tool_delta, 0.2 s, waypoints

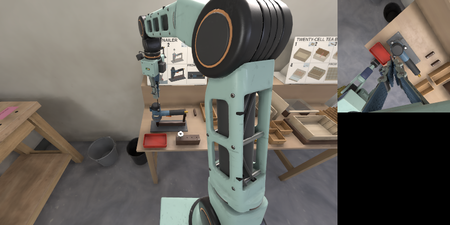R -63 359 500, 0 100 -1, 39 0 92, 3. Base. Camera 1473, 0 70 72, 100 0 0

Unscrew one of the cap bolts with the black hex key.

R500500504500500500497 B500500500
